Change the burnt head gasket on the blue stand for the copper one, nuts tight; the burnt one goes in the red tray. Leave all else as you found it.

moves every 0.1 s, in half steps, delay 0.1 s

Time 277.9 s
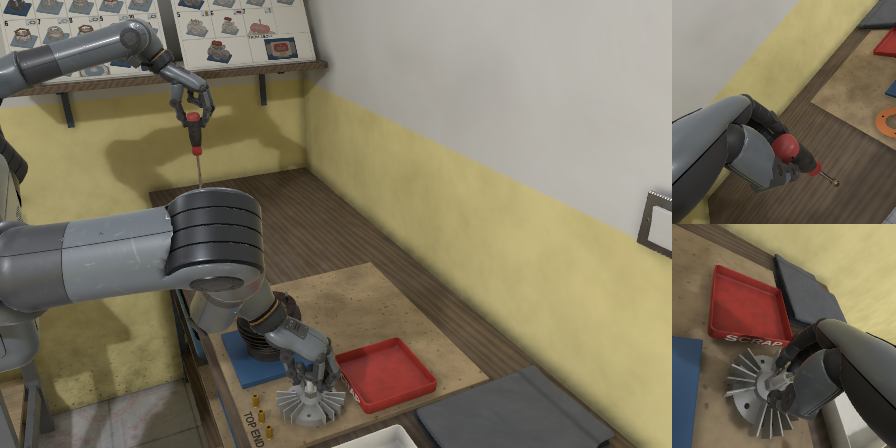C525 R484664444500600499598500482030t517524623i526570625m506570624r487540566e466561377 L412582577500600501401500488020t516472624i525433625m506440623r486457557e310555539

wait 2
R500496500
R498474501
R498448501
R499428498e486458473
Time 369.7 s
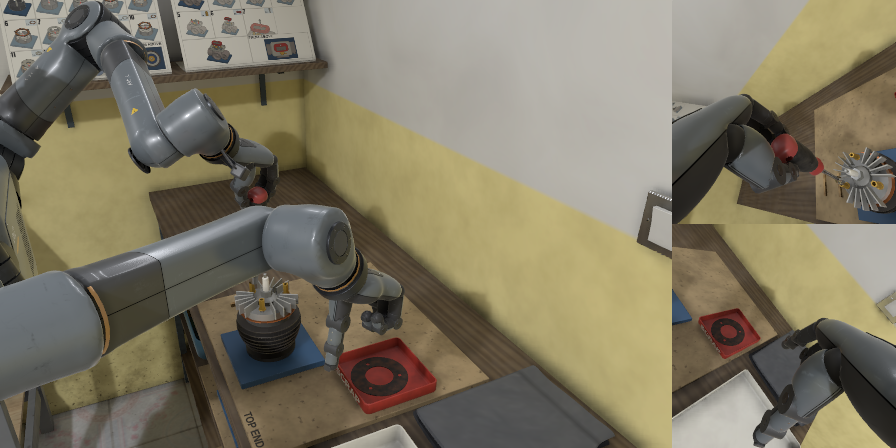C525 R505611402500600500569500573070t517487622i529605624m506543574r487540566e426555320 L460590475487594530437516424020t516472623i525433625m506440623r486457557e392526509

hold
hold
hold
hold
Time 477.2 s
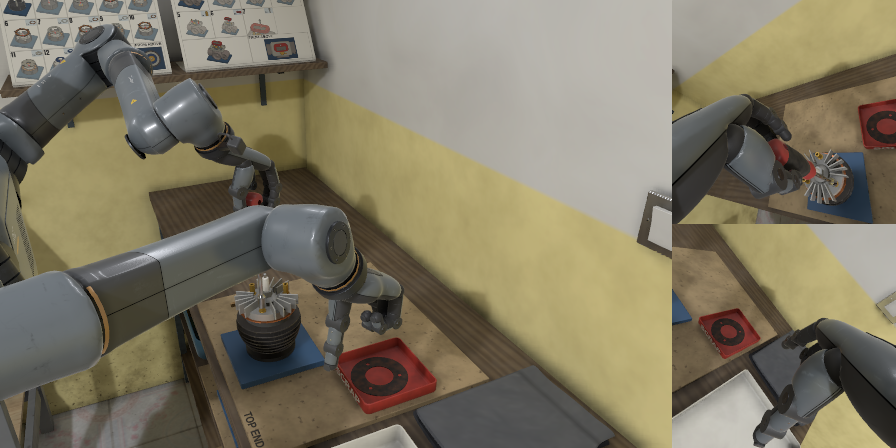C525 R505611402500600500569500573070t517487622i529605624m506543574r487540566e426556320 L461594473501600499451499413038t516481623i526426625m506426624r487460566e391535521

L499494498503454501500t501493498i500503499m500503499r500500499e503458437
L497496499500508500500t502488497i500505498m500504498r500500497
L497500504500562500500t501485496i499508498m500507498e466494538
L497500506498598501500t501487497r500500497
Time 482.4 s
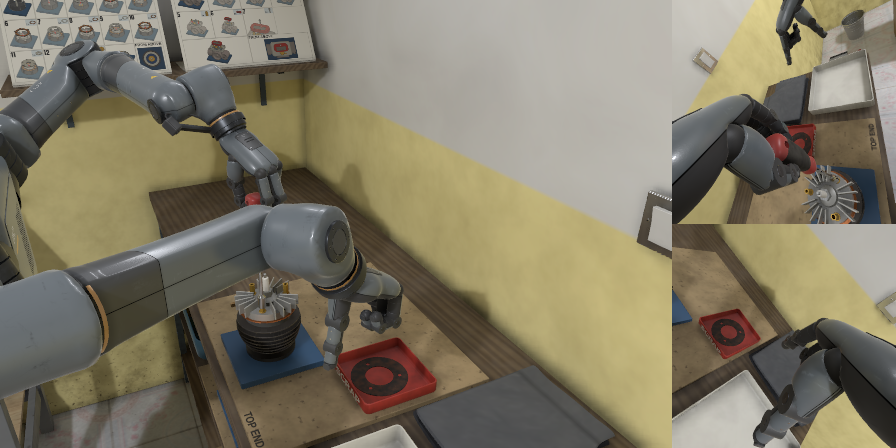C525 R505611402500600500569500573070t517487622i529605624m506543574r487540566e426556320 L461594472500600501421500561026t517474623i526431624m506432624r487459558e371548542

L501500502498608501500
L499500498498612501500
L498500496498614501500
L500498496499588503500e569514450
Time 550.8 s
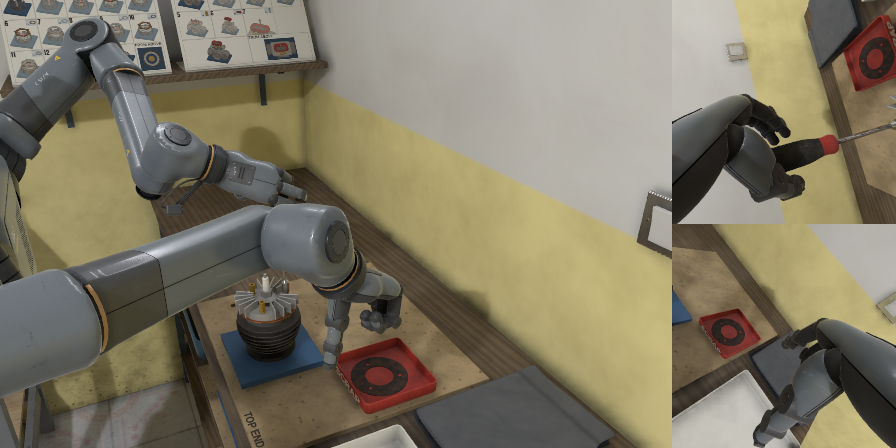C525 R504611403500600500569500573070t517487622i529605624m506543574r487540566e426555320 L470595485535557574410499543052t517488623i527419625m506419624r487460567e382534528

L503500501
L501500502
hold
hold
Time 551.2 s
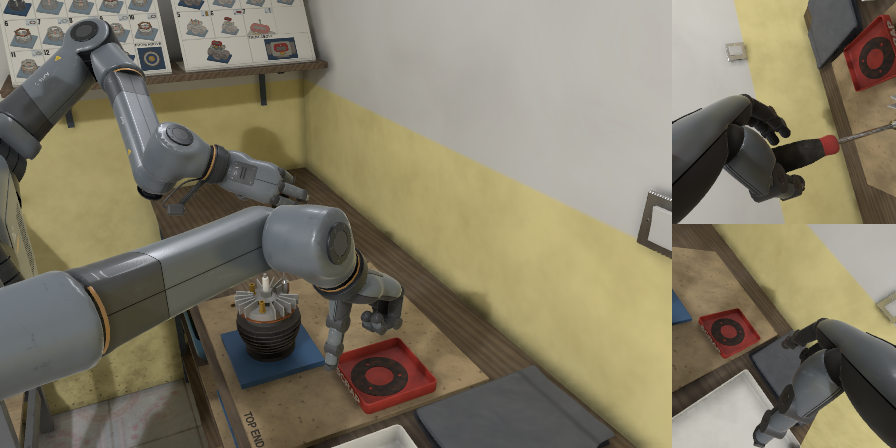C525 R505611402500600500569500573070t517487622i529605624m506543574r487540566e426555320 L471595485535557574410499543052t517488623i527419625m506419624r487460567e382534528

hold
L503500501500498500500t500497501i500503500m500502501
L505500502t500495501i500505500m500504501
Lt500495500i500505500m500505500
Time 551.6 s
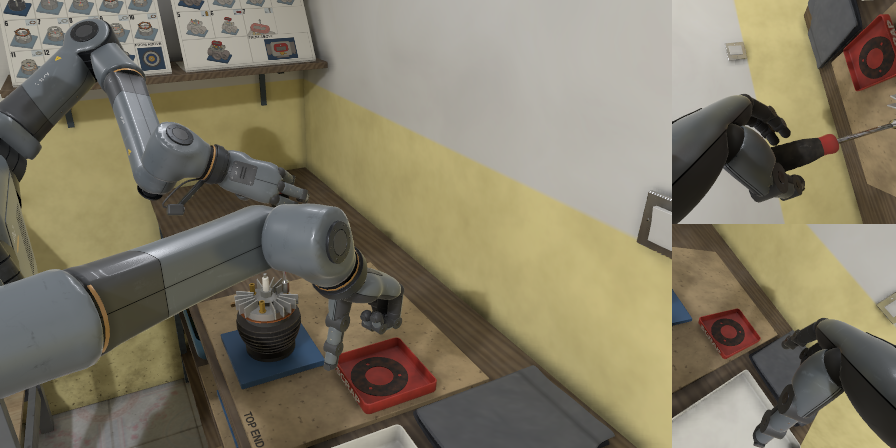C525 R505611402500600500569500573070t517487622i529605624m506543574r487540566e426555320 L471595485534557575409499542051t517487623i527420625m506419624r487460567e382534528

Lt500496500i500505500m500505500
Lt500496500i499505500m500505500
Lt500496500i499505500m500505500
Lt500496500i499506500m500505500
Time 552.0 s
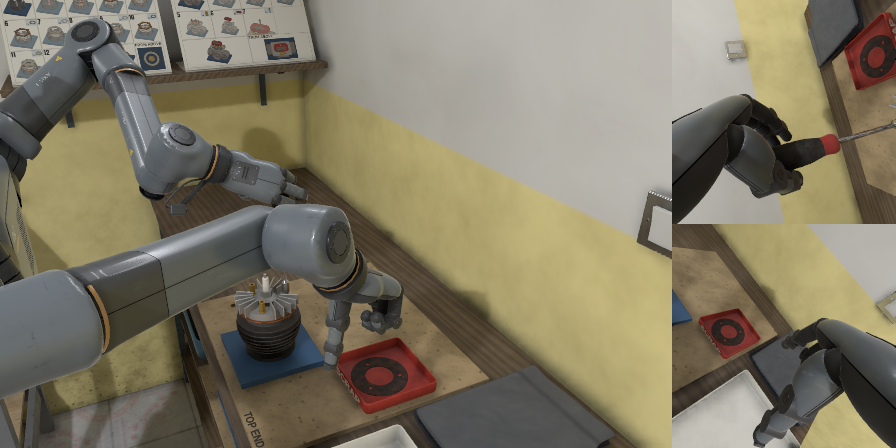C525 R505611402500600500569500573070t517487622i529605624m506543574r487540566e426555320 L472595485534557575409499542039t517481624i526426625m506425625r487460567e383535528

Lt500495500i499506500m500505500
Lt500495500i499506500m500505500
Lt500500499i500501500m500505500
Lt500501500m500505500
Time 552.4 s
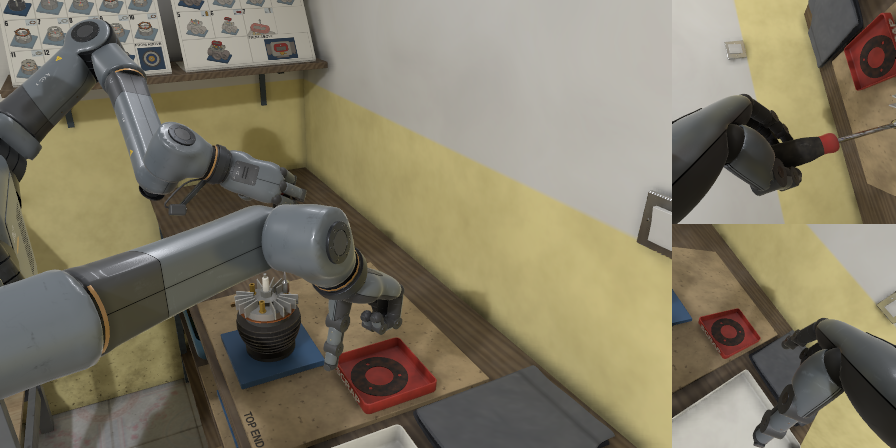C525 R505611402500600500569500573070t517487622i529605624m506543574r487540566e426555320 L472595485534557575409499542030t517478624i525432625m506432625r487460567e383535528

Lm500505500
Lm500505500
Lm500505500
Lm500503500
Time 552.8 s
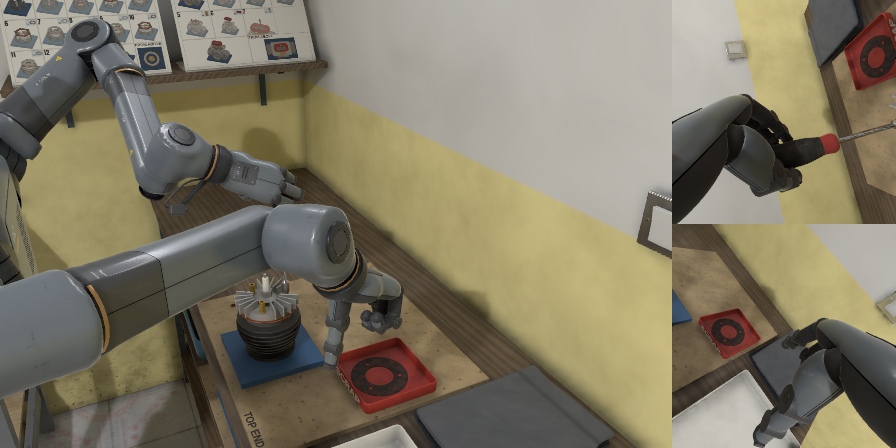C525 R505611402500600500569500573070t517487622i529605624m506543574r487540566e426555320 L472595485534557575409499542029t517480624i525432625m506438625r487460567e383535528

Lt501485497i499508498m500505497r500500499
Lt502476494i499511497m500508496r500500497
Lt502476494i499511497m500509496
Lt502476493i499514496m500510495r500500497
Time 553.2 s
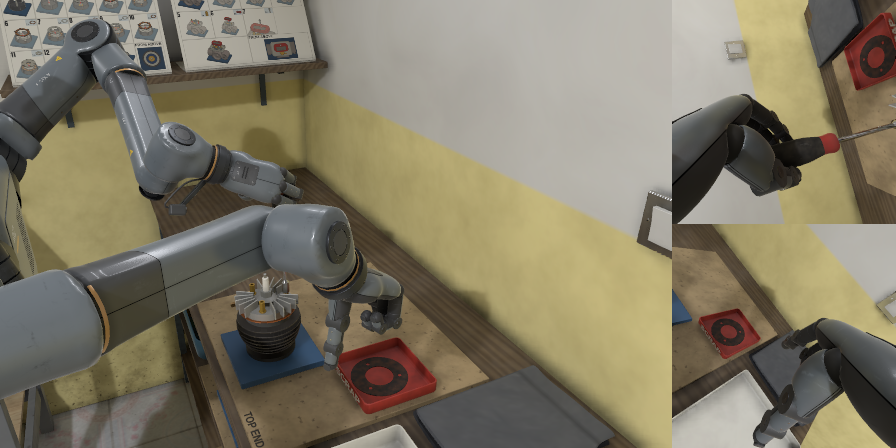C525 R505611402500600500569500573070t517487622i529605624m506543574r487540566e426555320 L472595485534557575409499542022t517476623i525433625m506440624r487460565e383535528

Lt503473491i499516495m500512494r500500497
Lt503472491i499517495r500500497
Lt503471490i498519494m500513494r500500497
Lt503470490r500500497
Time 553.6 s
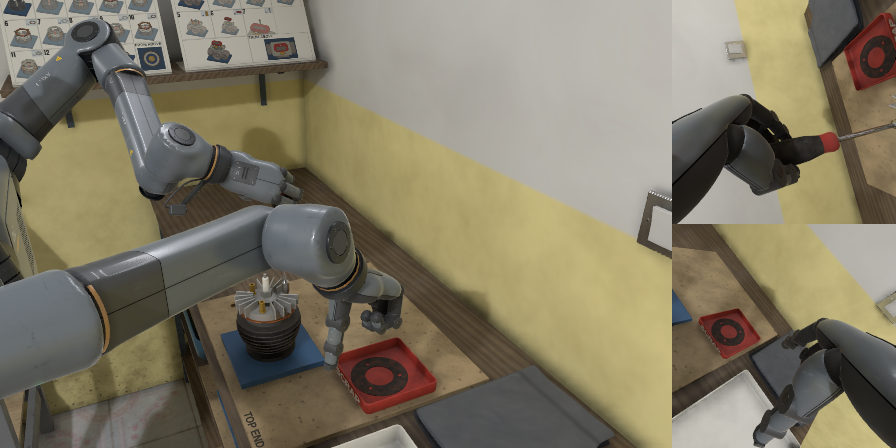C525 R505611402500600500569500573070t517487622i529605624m506543574r487540566e426555320 L472595485534557574409499542020t517474623i525433625m506441624r487460562e383535528

Lt504470489m500513494
Lt504467488i498520493m500514493r500499498
L498498501t504465486i498522492m500515492r500499498
Lm500516492
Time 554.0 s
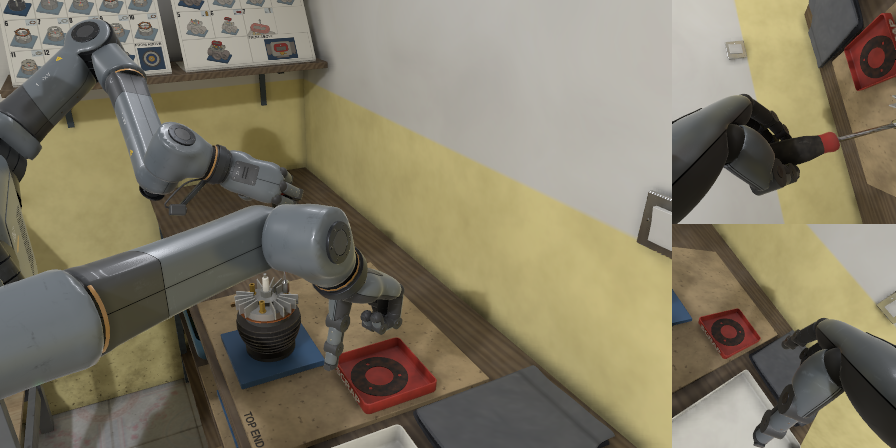C525 R505611402500600500569500573070t517487622i529605624m506543574r487540566e426555320 L472595485534557574409499542020t516474623i525433625m506442624r487459558e383535528

Lt505463484i498523491m500517491r500499499
Lt505462484i498524491
Lr500499499
L499490498t505463484
L499478498
L499454498e483478493
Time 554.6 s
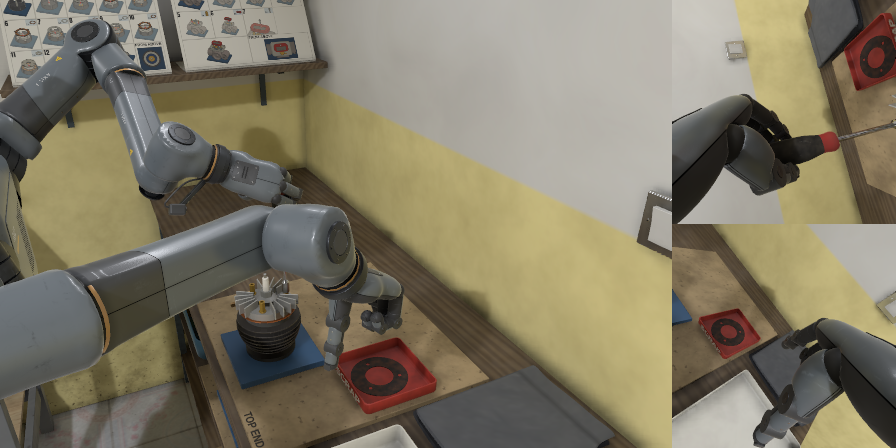C525 R505611402500600500569500573070t517487622i529605624m506543574r487540566e426555320 L471595485534558574409499542019t517473623i525433625m506442624r486457556e382535528

L497424499e472466490
L503432514493496499500
L522450545481490499500
L542480580469484501500
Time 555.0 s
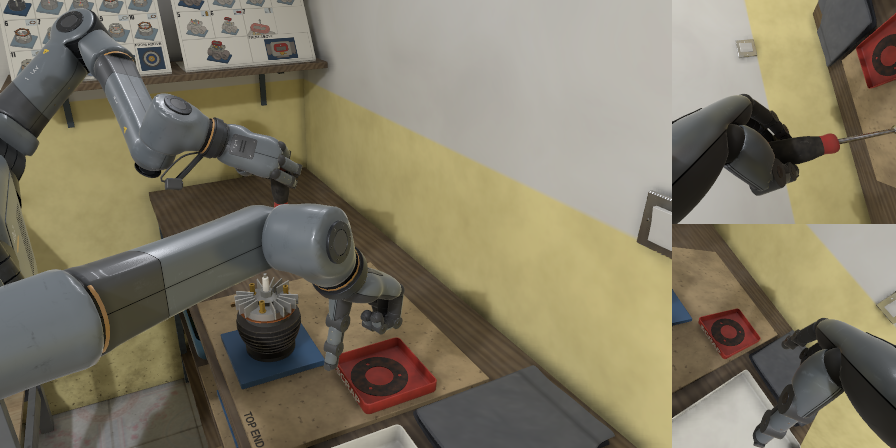C525 R505611402500600500569500573070t517487622i529605624m506543574r487540566e426555320 L472582486534558574409501541019t516473623i525433625m506442624r486457556e377530528

L557508603459480499500
L559526611453480497500e485538533
L555534609453478497500e492536527
L550540600452478498500e500538522
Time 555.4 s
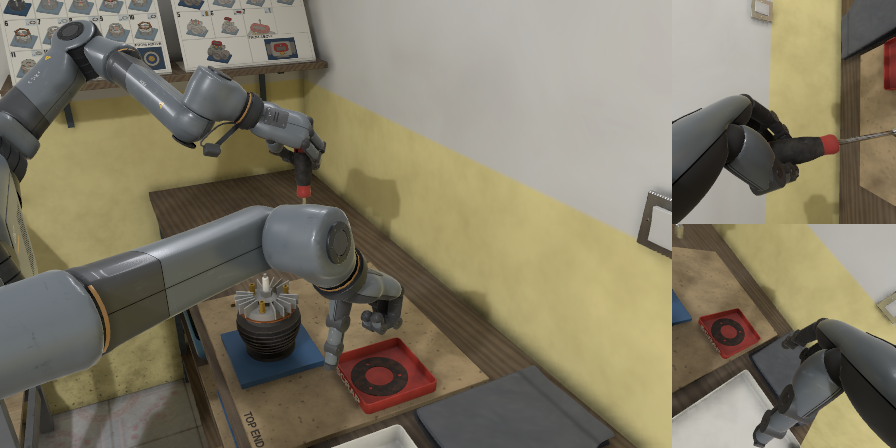C525 R505611403500600500569500573070t517487622i529605624m506543574r487540566e426556320 L483583506525578558404510527018t516473623i525433625m506442624r486457556e373536535

L547550593449476497500e507540521
L544560588446474497500e512544519
L540570581444474496500e516548517
L537578575442474497500e518550513
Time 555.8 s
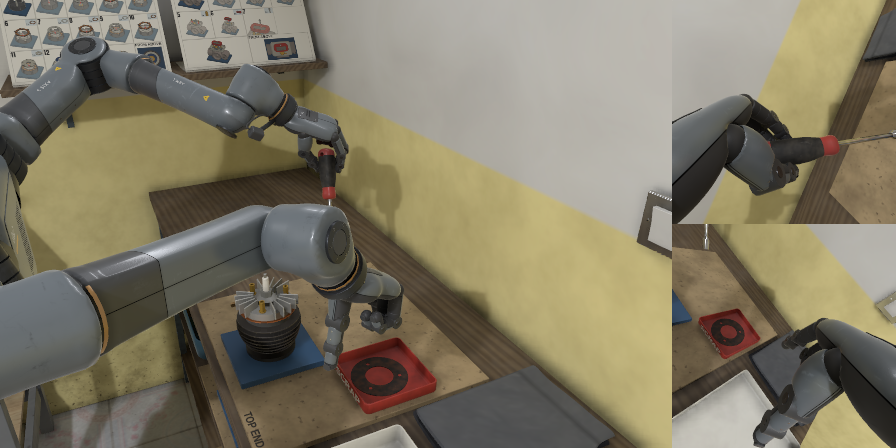C525 R505611402500600500569500573070t517487622i529605624m506543574r487540566e426555320 L493594525517594529402517504018t516472623i525433625m506442624r486457556e374545539

L533584571440474498500e523554510
L531588567442474497500e529560507
L530588566442472497500
L531590563442472497500
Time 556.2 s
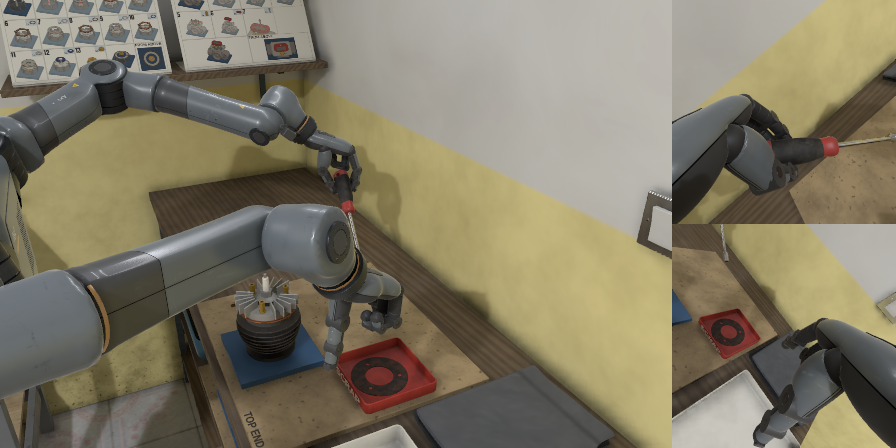C525 R505611402500600500569500573070t517487622i529605624m506543574r487540566e426555320 L501612540516598489404514477018t516472623i525433625m506442624r486457556e380556541

L529594559442474497500
L522602545456480498500
L511614526479490500500t508465485i498526490m500512494
L503592510495496498500t509465485i498530489m500507498
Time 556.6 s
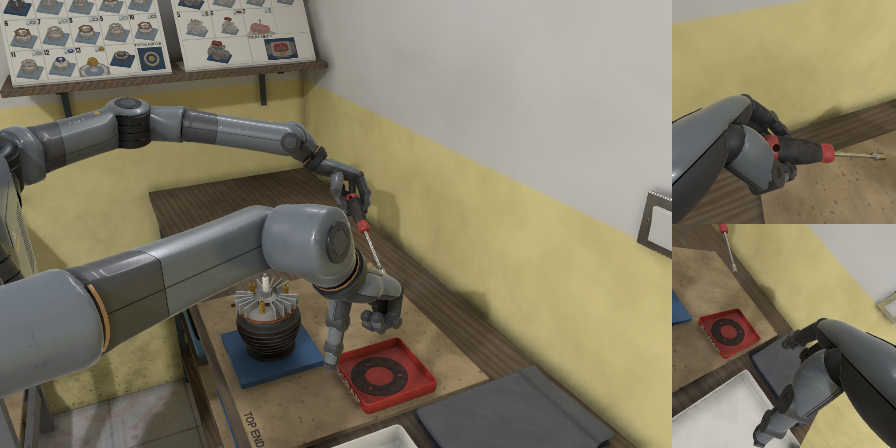C525 R505611403500600500569500573070t517487622i529605624m506543574r487540566e426555320 L507632551522586455410501457012t514469622i525432625m506450620r486457556e388576539

L499544503i497531488m500504500
hold
Li497533487m500504498
hold
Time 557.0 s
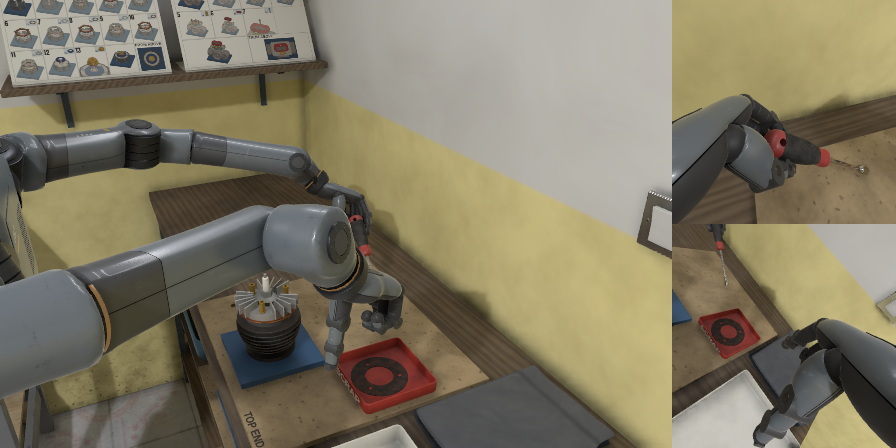C525 R505611402500600500569500573070t517487622i529605624m506543574r487540566e426555320 L508644552524585453410500455009t515467622i526431626m506452621r486457556e391584537

R500504500 L500504500
R500516500e500516500 L502514499e504508498
R500530500e500534500 L499530498e504524498
R500544500e500542500 L500542500e502540499
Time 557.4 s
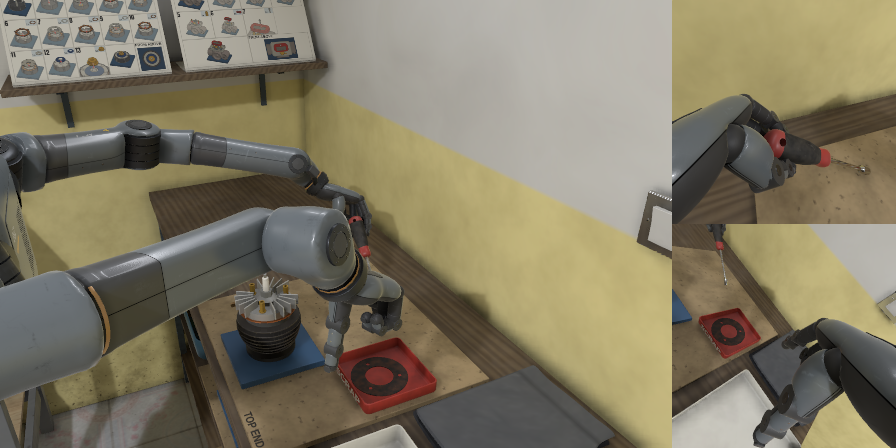C525 R505613402500600500569500573070t517487622i529605624m506543574r487540566e426556320 L508646552524585453410500456009t515467622i526431626m506452621r486457556e392585536

R500550500e500540500 L500548500t509467485i497534486m500503499e503548496
R498546501e500538500 L500546500e503544496
R500534500e500536500 L499538498e500538500
R499534498e500536500 L499534498e500534500
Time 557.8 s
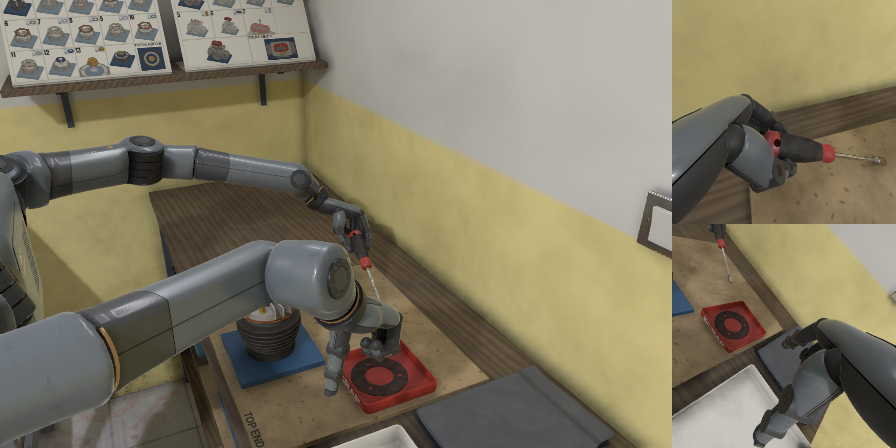C525 R505623403500600500569500573070t517487622i529605624m506543574r487540566e426565320 L508655552524585453410500456010t516467622i526431626m506451622r486457556e392594536

R499532498e500534500 L500532500t507471487i497532487m500502498e500532500
R500530500e500534500 L500530500t501485494i499511497m500508496e502532499
R500532500e500532500 L500532500t500492497i499508498m500505497e500532500
R500530500e500532500 L498532501t500493498i499507498m500504498r500499500e500532500
